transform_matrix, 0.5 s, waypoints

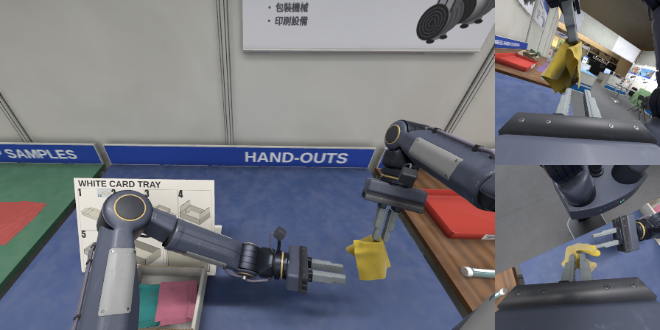R 378 -301 1070, -51 21 -84, 38 93 0, 8. L 342 -218 971, -20 -98 8, -92 22 32, 23. Base. Camera 60 -1 1512, 80 0 -61, 0 -100 0
right matrix: -0.777 0.375 -0.505 0.378 0.313 0.927 0.207 -0.301 0.546 0.003 -0.838 1.070; gripper: 0.008
left matrix: 0.331 -0.922 -0.201 0.342 0.005 0.215 -0.977 -0.218 0.944 0.322 0.076 0.971; gripper: 0.023
base: 0.000 0.000 0.000

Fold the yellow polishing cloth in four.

right matrix: -0.777 0.376 -0.505 0.377 0.313 0.927 0.208 -0.301 0.546 0.004 -0.838 1.070; gripper: 0.005
left matrix: 0.329 -0.922 -0.202 0.332 0.005 0.215 -0.977 -0.241 0.944 0.321 0.075 0.968
